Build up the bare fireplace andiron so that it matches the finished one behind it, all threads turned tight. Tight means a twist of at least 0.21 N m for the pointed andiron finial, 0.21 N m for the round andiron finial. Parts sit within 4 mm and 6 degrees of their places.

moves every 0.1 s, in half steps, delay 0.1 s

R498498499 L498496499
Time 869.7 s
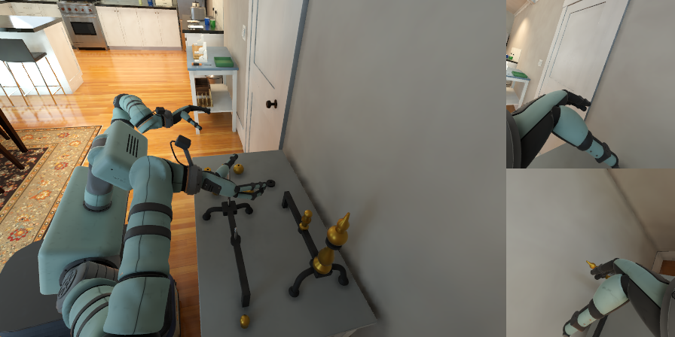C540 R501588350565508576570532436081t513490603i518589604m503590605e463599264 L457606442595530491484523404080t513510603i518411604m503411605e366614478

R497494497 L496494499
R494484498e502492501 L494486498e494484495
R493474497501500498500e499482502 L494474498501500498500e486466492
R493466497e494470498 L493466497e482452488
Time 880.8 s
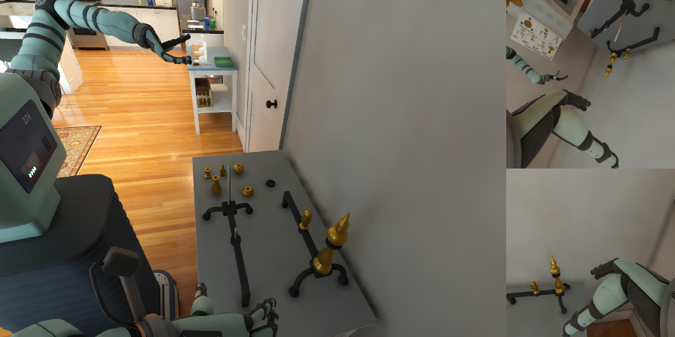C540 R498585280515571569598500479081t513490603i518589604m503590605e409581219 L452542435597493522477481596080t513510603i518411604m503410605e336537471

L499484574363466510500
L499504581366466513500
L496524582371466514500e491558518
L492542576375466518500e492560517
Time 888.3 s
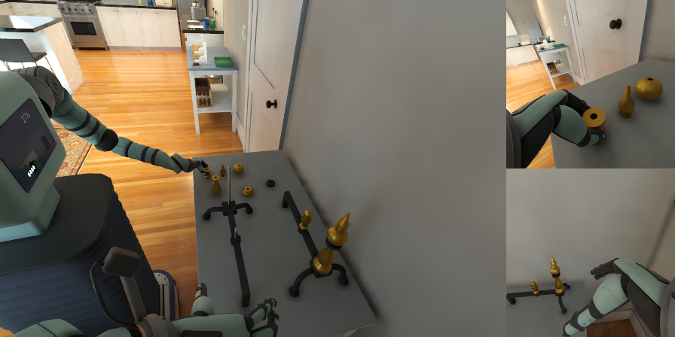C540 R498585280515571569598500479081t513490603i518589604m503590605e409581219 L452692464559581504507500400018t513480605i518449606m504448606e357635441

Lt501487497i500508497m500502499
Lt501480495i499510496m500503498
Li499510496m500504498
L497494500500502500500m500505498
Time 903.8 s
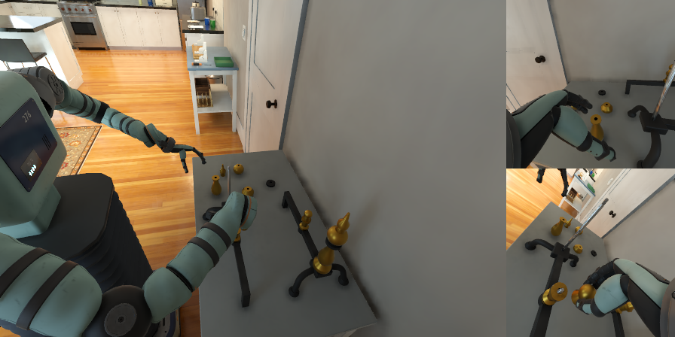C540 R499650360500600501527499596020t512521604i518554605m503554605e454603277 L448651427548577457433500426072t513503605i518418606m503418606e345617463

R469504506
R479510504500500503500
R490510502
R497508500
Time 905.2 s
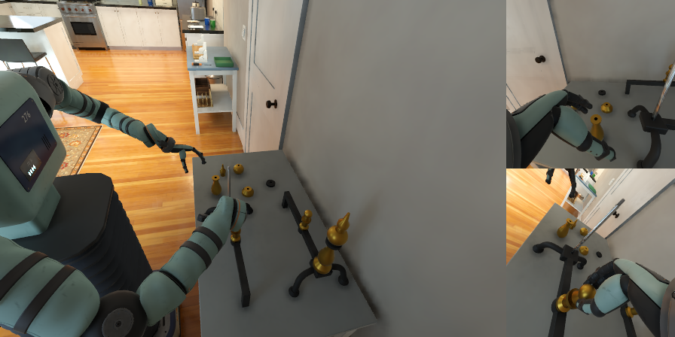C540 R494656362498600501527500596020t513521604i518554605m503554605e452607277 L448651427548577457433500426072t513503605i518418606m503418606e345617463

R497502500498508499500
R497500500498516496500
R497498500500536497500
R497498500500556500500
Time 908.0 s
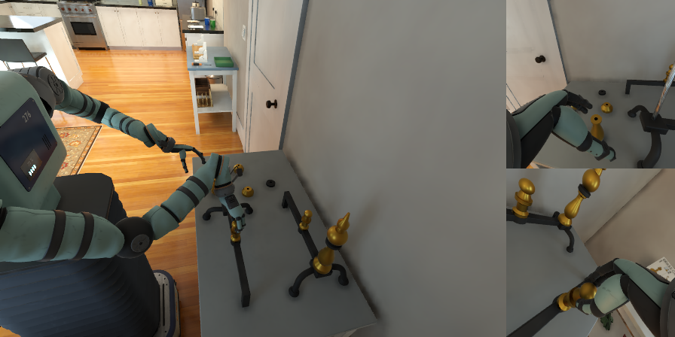C540 R494655362500600500560500420028t513519604i518560605m503560606e437619320 L448651427548577457433500426072t513503605i518418606m503418606e345617463

R500490497500432500500i499508499m500508499
R500494497500406500500i500502500m500501500
R497500495500394503500i501499500m500498500e552476378
R497500495500392503500
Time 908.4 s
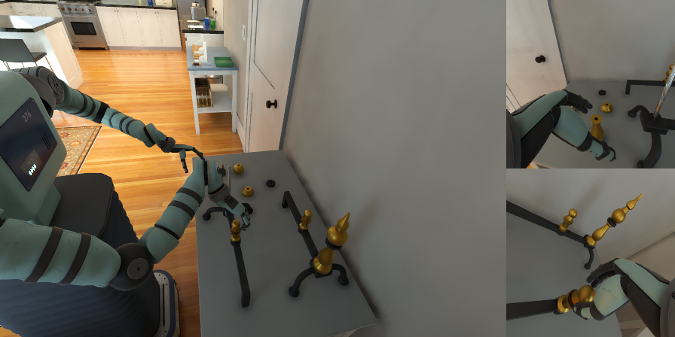C540 R494654362500600500596499472039t513514604i517566605m504566605e445618299 L448651427548576457433500426072t513503605i518418606m503418606e345617463

R498498496502392501500
R498496499502390501500
R500494497502390501500
R500496497503392503500
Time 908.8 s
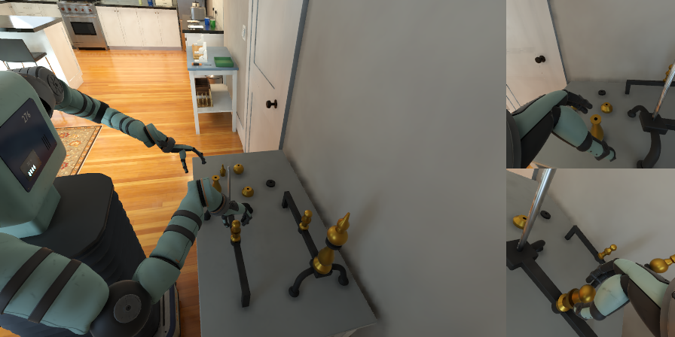C540 R493655362500600499590500543039t513514604i518565605m504565605e450611283 L448651427548577457433500426072t513503605i518418606m503418606e345617463

R500496497502392504500
R503494497502392501500
R505494497503394500500
R504494498503394503500
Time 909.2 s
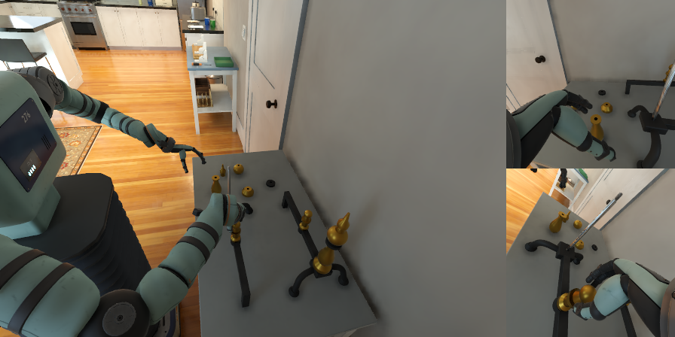C540 R493655361500600498520502598039t513514604i518565605m504565605e456599276 L448651427548577457433500426072t513503605i518418606m503418606e345617463

R502492501503392503500
R499492502502390501500
R499494502502390501500
R500496500502398501500
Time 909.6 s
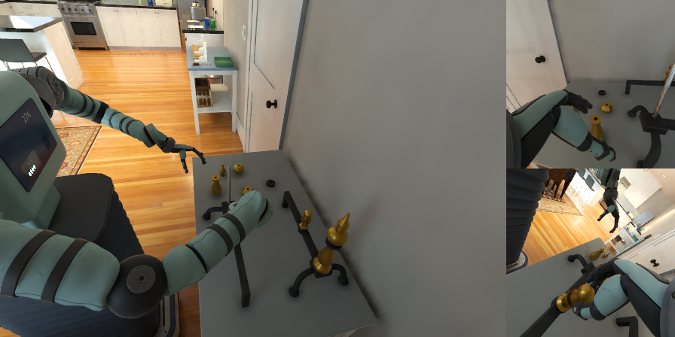C540 R494655362500600500442500582039t513514604i518565605m504565605e458597295 L448651427548577457433500426072t513503605i518418606m503418606e345617463

R497496500500436500500
R496494499498478499500
hold
hold
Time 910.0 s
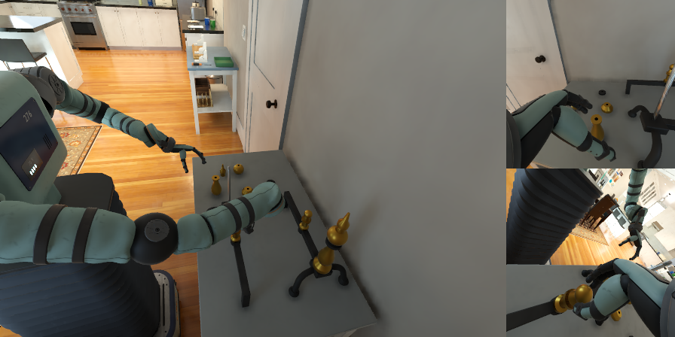C540 R494654362500600500421500562039t513514604i518565605m504565605e458594307 L448651427548577457433500426072t513503605i518418606m503418606e345617463

hold
hold
Rt500504500i500496500m500495500
R497498497500502500500
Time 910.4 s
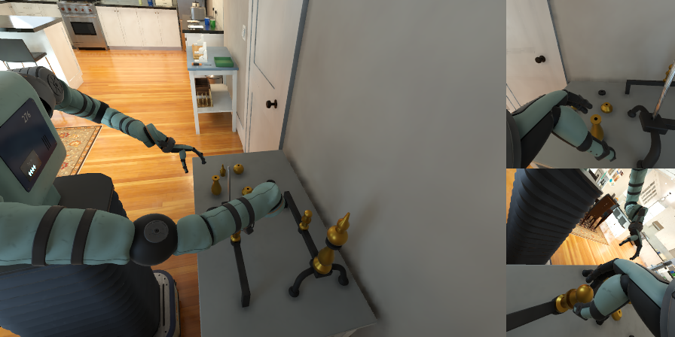C540 R494654362500600500422500562037t513515604i518564605m504564605e458594307 L448651427548577457433500426072t513503605i518418606m503418606e345617463

R497498497500504500500t500504500m500495500
Rt500504500i500496500m500495500
R497496497500504500500t500499500m500496500
R497496497500506500500i500497500m500496500
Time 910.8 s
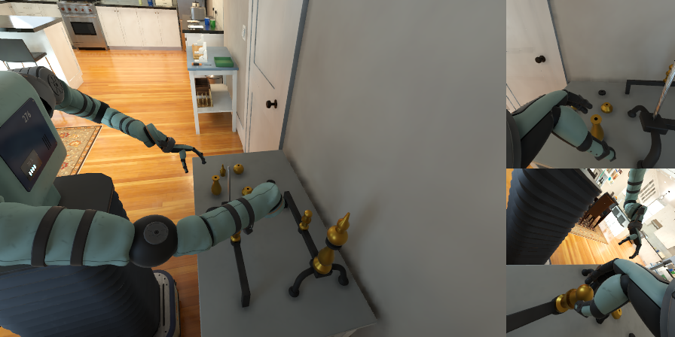C540 R494654362500600500423500564029t513518604i518560605m504558605e458595306 L448651427548577457433500426072t513503605i518418606m503418606e345617463

R497498497500512500500t500498500i500497500m500495500
R497498497501522498500i500497500
R498496499501542498500i500497500m500501500
R498498496500562500500i500497501
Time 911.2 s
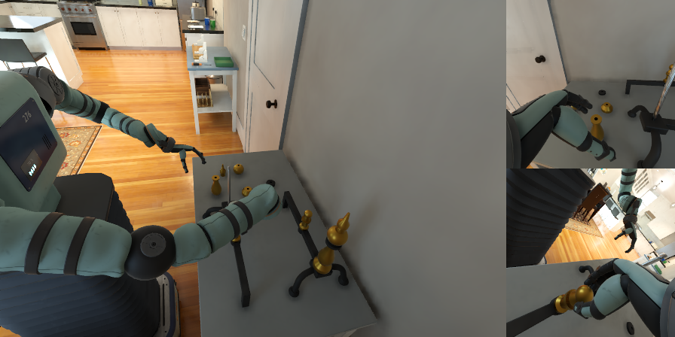C540 R494654362500600500437500578027t513515604i518556605m504554605e458597297 L448651427548576457433500426072t513503605i518418606m503418606e345617463

R499498494500582500500i500499501m500501500
R500498497500598500500t500507499i499498499m500497499e492504408
R500498497501604498500t501513498i499494498m500494499
R498496499501604498500t501517497i499491497m500492498
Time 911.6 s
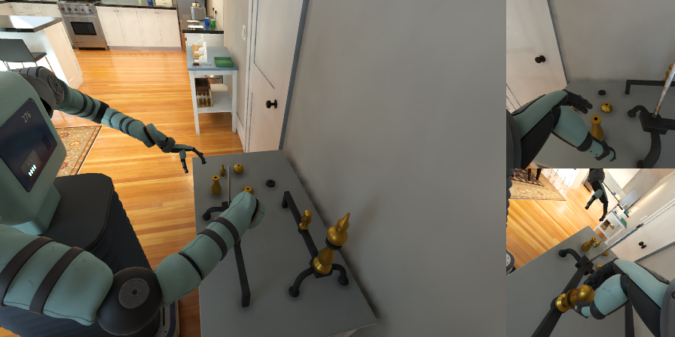C540 R494655362500600498491502600025t513518604i518556605m504556605e457599283 L448651427548577457433500426072t513503605i518418606m503418606e345617463

R497496497503604500500t501514497
R497496500503604500500t501514497i500489497m500491497e486520489
R497496500501606498500
R498496499501606498500
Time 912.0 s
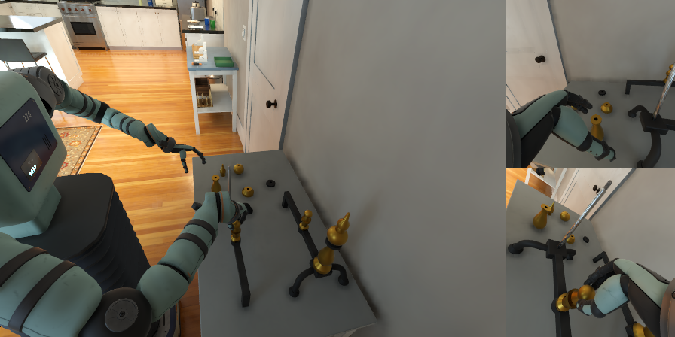C540 R494655362499600499564502577022t512520604i518555605m503555606e456599275 L448651427548577457433500426072t513503605i518418606m503418606e345617463

R498496499501606498500t503514497
R497494500500606497500
R497494500500606497500
R497494500500606497500
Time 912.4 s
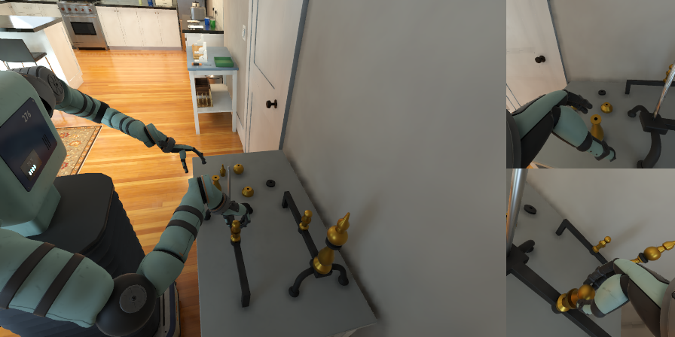C540 R494655362499600501600501498022t512521604i519556605m503555606e450611289 L448651427548577457433500426072t513503605i518418606m503418606e345617463

R497494500497606497500
R497494500497606497500e461522618
R497494500498606499500
R497492500498598499500e455492623
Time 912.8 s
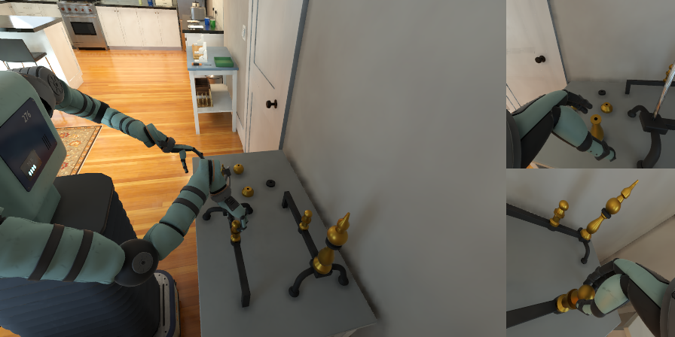C540 R495655362500600501575501434022t512520604i519555605m503555606e444617307 L448651427548577457433500426072t513503605i518418606m503418606e345617463

R494494501496560499500e467488582
hold
R494494501
R494494501500500500500t503514496i498489496m501490496
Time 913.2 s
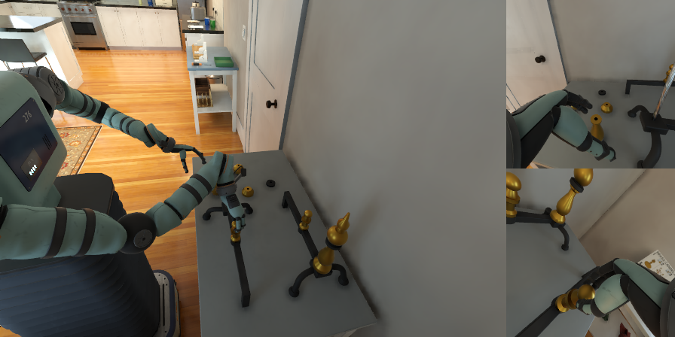C540 R494655362500600500546500411022t512521604i519556605m503555606e438616323 L448651427548577457433500426072t513503605i518418606m503418606e345617463

hold
Rt502510497i499491497m501493497
Rt500503499i500497499m500498499
R497494500498496499500t499499500i501500500m500501500
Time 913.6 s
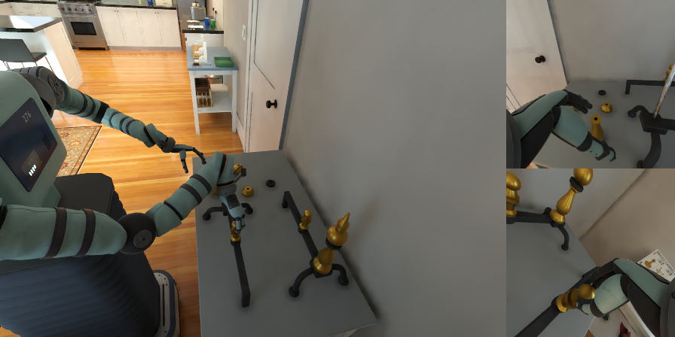C540 R494655362500600500546500411023t513521604i518557605m503556606e438616323 L448651427548577457433500426072t513503605i518418606m503418606e345617463

R497494500500492500500t499498500i501501500m500501500
R497494500500484500500t499498500i500501500m500501500
R498494499500464500500t499497500i500501500m500502500
R500494497500444500500t500495500i500504500m500506499
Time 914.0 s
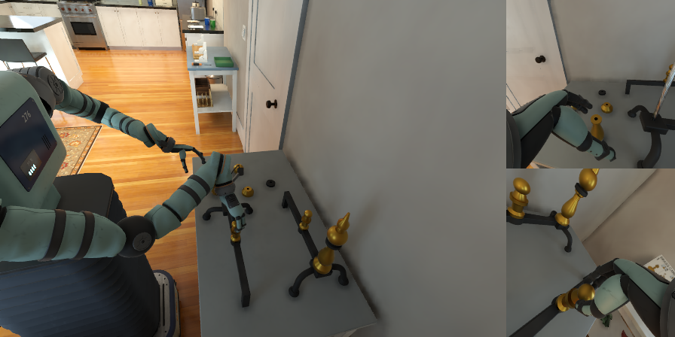C540 R494654362500600500559500419029t512518604i519560606m503559607e439617319 L448651427548577457433500426072t513503605i518418606m503418606e345617463

R500496497500422500500t500495500i499506499m501508498
R497500497500406500500t500497500
R495500496500398503500i499502500m501502500
R498498496500398503500m500499500e545458393
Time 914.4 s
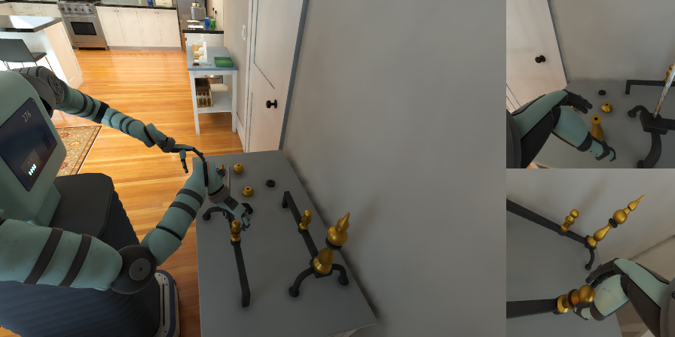C540 R494655362500600500596500473039t512514604i518565605m504566605e446616297 L448651427548577457433500426072t513503605i518418606m503418606e345617463

R500496497502398501500
R500496497502396501500
R500494497502396501500
R500496497502398501500
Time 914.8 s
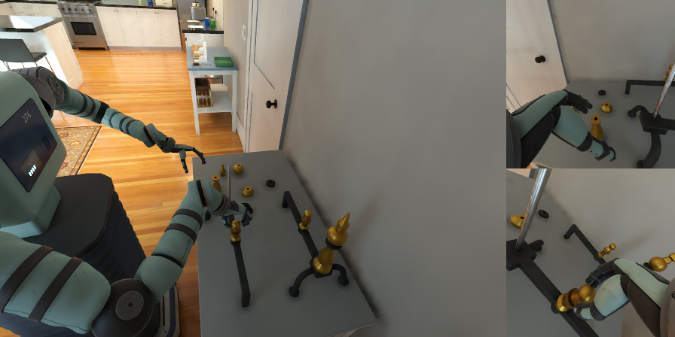C540 R494655362500600499591500541038t512514604i518565605m503565605e452609282 L448651427548577457433500426072t513503605i518418606m503418606e345617463

R500496497503398503500
R500494497502398504500
R504494498502398501500
R506492499503398500500
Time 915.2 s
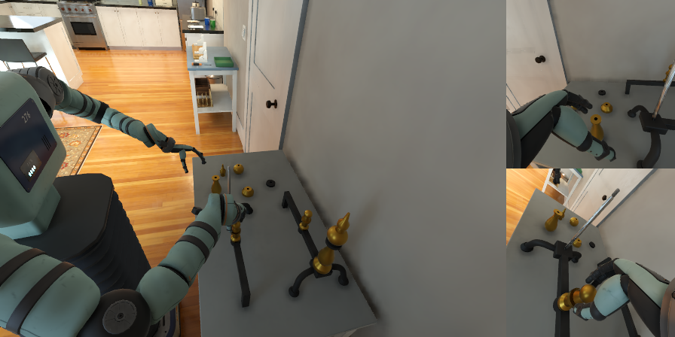C540 R493655361500600498536502593038t512514604i518565605m503565605e456599274 L448651427548577457433500426072t513503605i518418606m503418606e345617463

R503492500502398501500
R500494500502398501500
R497496500502398501500
R497496500502404501500
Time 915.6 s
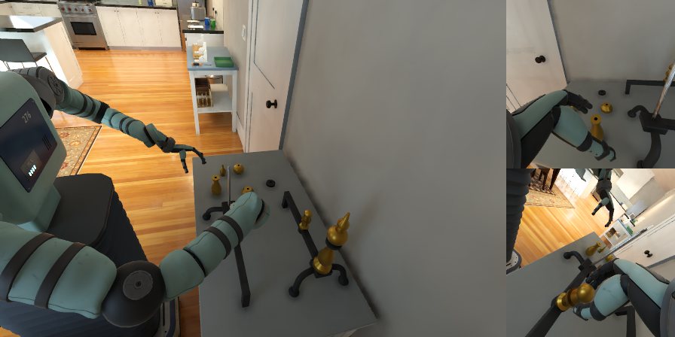C540 R494655361500600499461501592038t512514604i518565605m503565605e458597285 L448651427548577457433500426072t513503605i518418606m503418606e345617463

R497494500502438501500
hold
hold
hold
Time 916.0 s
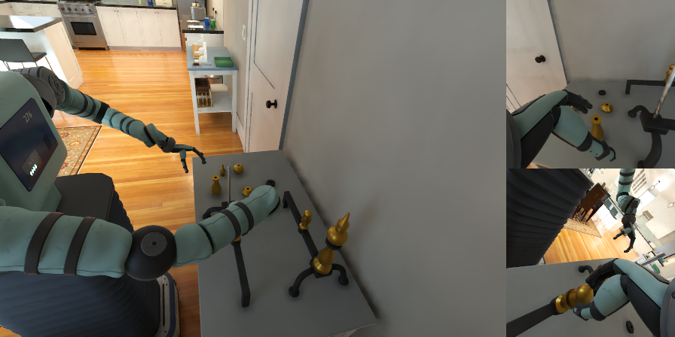C540 R494654362499600500430499572038t512514604i518565605m503565605e459596300 L448651427548577457433500426072t513503605i518418606m503418606e345617463

hold
hold
R498498499
hold
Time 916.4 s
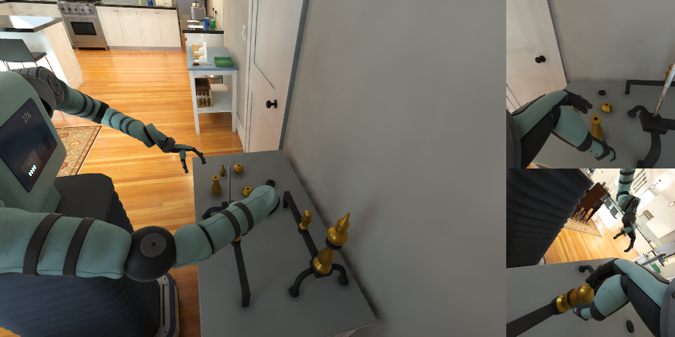C540 R494655362499600500431500572038t512514604i518565605m503565605e459595301 L448651427548577457433500426072t513503605i518418606m503418606e345617463

R500498497
hold
hold
hold
Rt500505500i500495500m500495500
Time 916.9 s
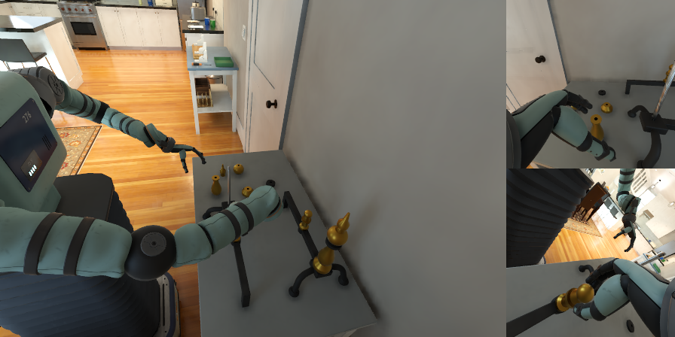C540 R494655361499600500431500572038t512514604i518565605m503565605e459595301 L448651427548577457433500426072t513503605i518418606m503418606e345617463

hold
R496496499500502497500i500494500m500495500
R496496499500504497500t500504500i500494500m500495500
R497498497500504500500i500494500m500495500
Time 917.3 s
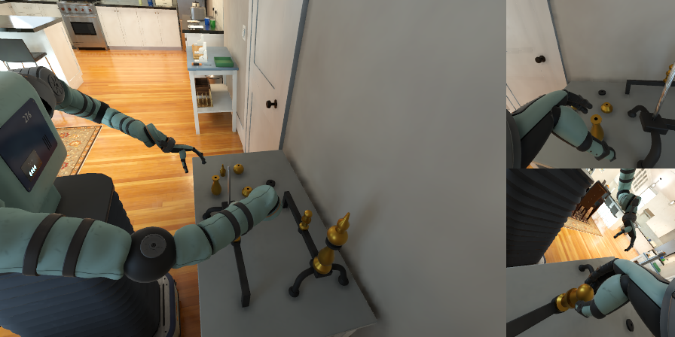C540 R494655362501600500432501573028t512518604i518558606m503559605e459596299 L448651427548577457433500426072t513503605i518418606m503418606e345617463

R498498496502506501500t500498500i500499500m500495500
R498498496500512500500m500497500
R500498497500522500500t501506499i500494498m500499499
R500496497500542500500t501513497i500490497m500497498
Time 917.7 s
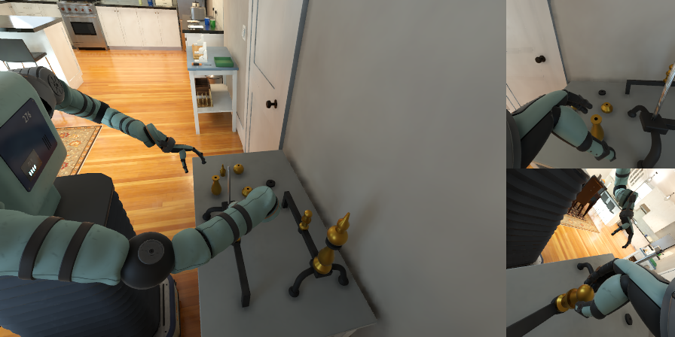C540 R494655362500600500437500578027t512517604i518557606m503556606e459596298 L448651427548577457433500426072t513503605i518418606m503418606e345617463

R500496497500562500500t502518496i499487497m500495498
R500496497501582498500t502516496
R498496496501596498500
R497498497501600498500i499487496
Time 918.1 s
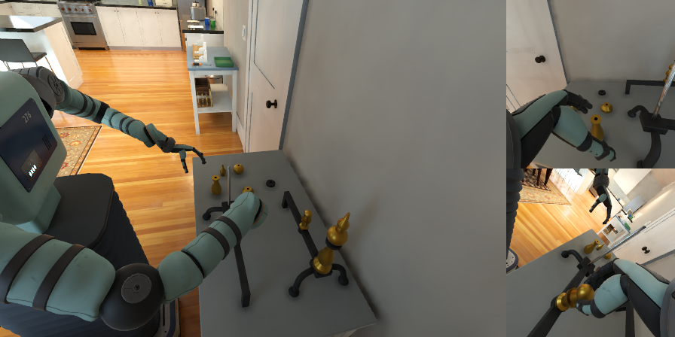C540 R494655361501600499494501600023t512521604i518557606m503556605e457598280 L448651427548577457433500426072t513503605i518418606m503418606e345617463

R498498499503600500500t502514497
R496498499502600501500
R496498499502600501500
R498496499501602498500
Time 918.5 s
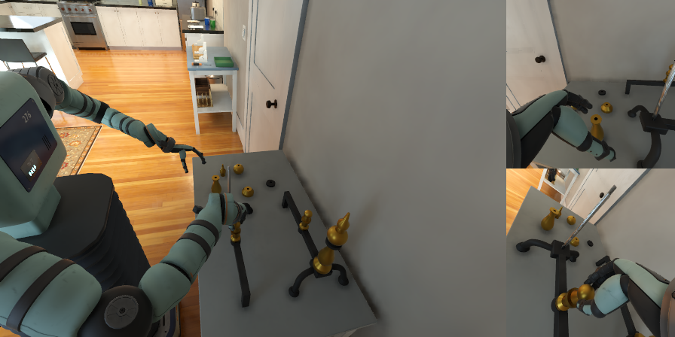C540 R494655362499600499556502583023t511521604i518556606m503556605e457596274 L448651427548577457433500426072t513503605i518418606m503418606e345617463

R498496499501602496500
R498496499500602497500
R498496499500604497500
R498496499500602497500
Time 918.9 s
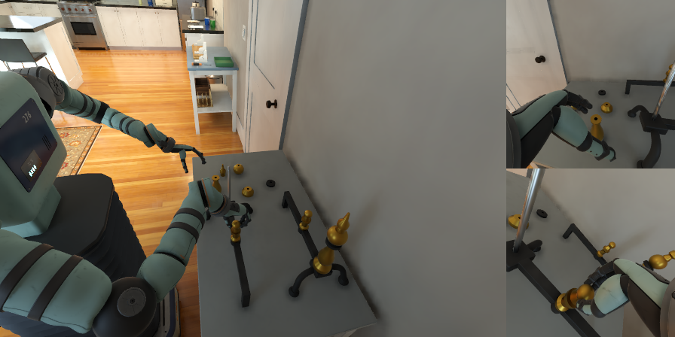C540 R494655362499600500599501510023t512520604i518556606m503556605e453608286 L448651427548577457433500426072t513503605i518418606m503418606e345617463

R498496499498602499500e475534595
R498496499498602499500
R497496500498594499500
R496496499497558500500
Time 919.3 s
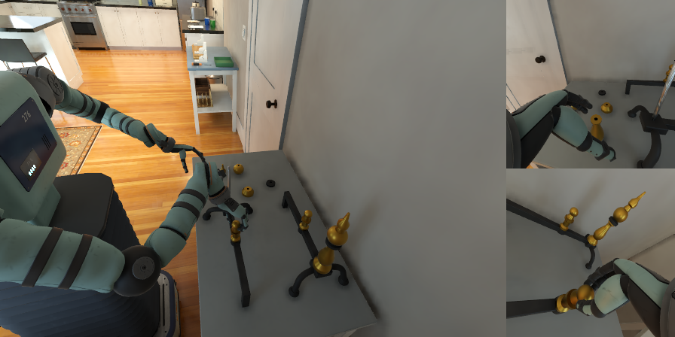C540 R494655362500600501585501447023t511520604i518556606m503555605e448613301 L448651427548577457433500426072t513503605i518418606m503418606e345617463

R496496499496520499500
hold
hold
Rt502511497i500490497m501496498
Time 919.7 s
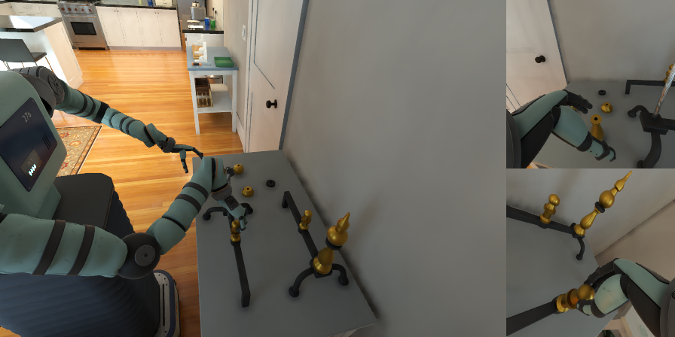C540 R494655362500600500574500433023t511520604i518556606m503556605e445615310 L448651427548577457433500426072t513503605i518418606m503418606e345617463

R497496500500498500500t501504499i500497499m500499499
R497496500500492500500t500499500i500501500m500501500
R497496500500484500500t500498500m500501500
R498496499500466500500t500498500i500501500m500501500
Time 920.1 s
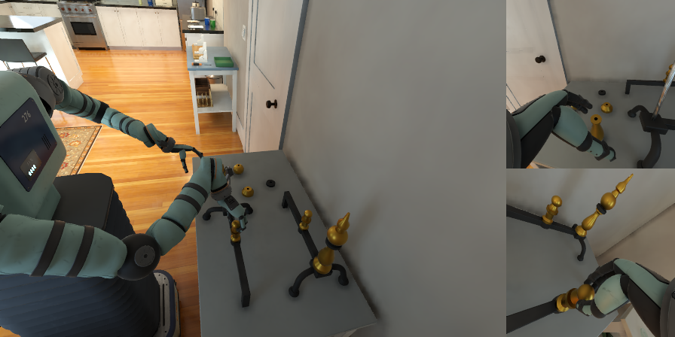C540 R494655362500600500578500438026t512519604i518559606m503558605e445615308 L448651427548577457433500426072t513503605i518418606m503418606e345617463

R498496499500444500500t500497500i500501500m500502500e529482439
R498496499502420501500t500494500i499506499m500506500
R500496497502404501500t501496500i499507499m500507499
R498496496502398501500i500505499
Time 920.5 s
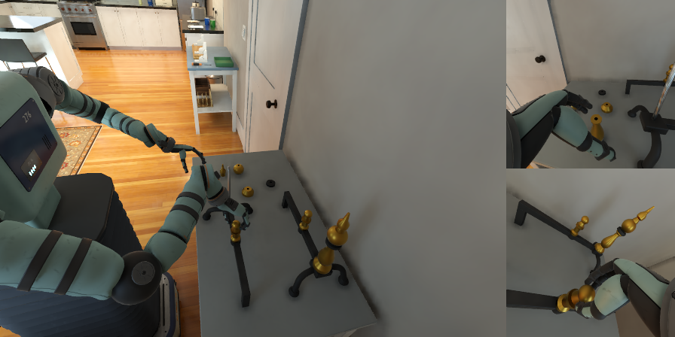C540 R494655362500600499599500489036t512515604i517564605m503563605e452610292 L448651427548577457433500426072t513503605i518418606m503418606e345617463

R497498495502396501500i500501500m501502500e522452415
R498498496502394501500
R500496497502396501500
R500496497500396503500m500499500
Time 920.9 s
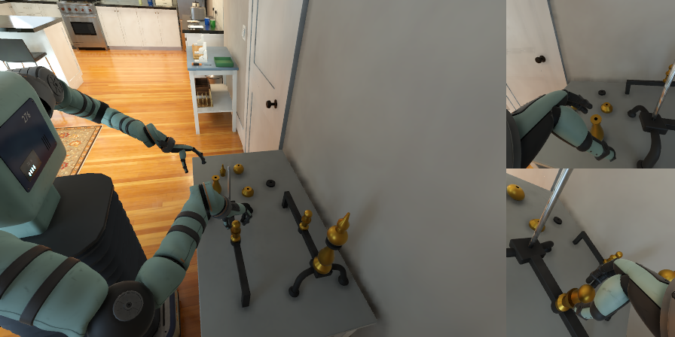C540 R493655362500600499577501563038t512514604i517565605m504565605e456600276 L448651427548577457433500426072t513503605i518418606m503418606e345617463

R500496497502396501500
R503494497502398501500
R504494498502402501500
R500494500503400503500
